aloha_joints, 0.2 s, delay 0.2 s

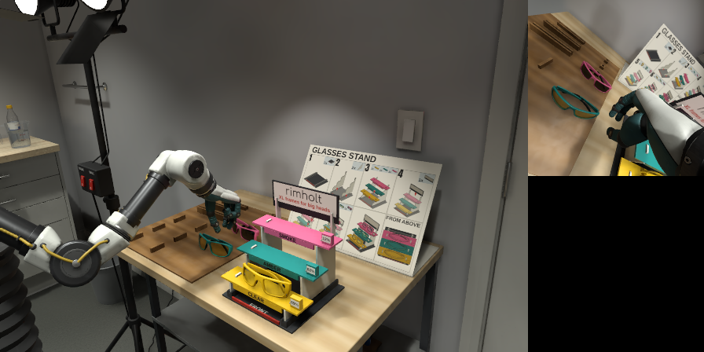R joints 37 31 92 30 -90 2, 576 -409 125, -1 1 -100, 100 -2 -1, 18, tips 14 30 124, 24 63 126, 6 63 125, -10 41 66, -21 39 60. Torso joints 314. Base. Camera -50 -1164 582, 69 65 -31, 67 -74 -5
[0.654, 0.534, 1.612, 0.529, -1.564, 0.037, 0.19, 0.014, 0.030, 0.124, 0.024, 0.063, 0.126, 0.006, 0.063, 0.125, -0.010, 0.041, 0.066, -0.021, 0.039, 0.060, 0.314, 0.000, 0.000, 0.000]

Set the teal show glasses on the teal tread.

[0.693, 0.433, 1.533, 0.433, -1.519, -0.018, 0.19, 0.015, 0.030, 0.124, 0.024, 0.063, 0.126, 0.006, 0.063, 0.125, -0.010, 0.041, 0.066, -0.021, 0.039, 0.060, 0.314, 0.000, 0.000, 0.000]
